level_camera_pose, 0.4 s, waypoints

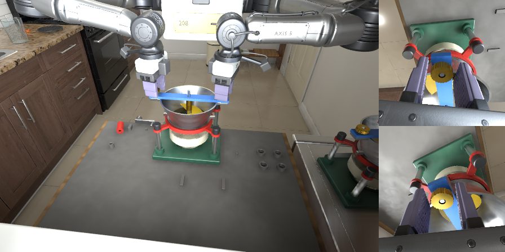R -103 326 609, 1 100 1, 36 -1 93, 37. L 100 325 586, -1 100 0, -39 0 -92, 37. Base. Camera 549, 0 61 79, 100 0 0
R474582402501600501536499593037 L525581396499600500461500408037 B500500500

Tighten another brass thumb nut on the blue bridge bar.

R474582402500600501536499593000 L525581396499600500461500408000
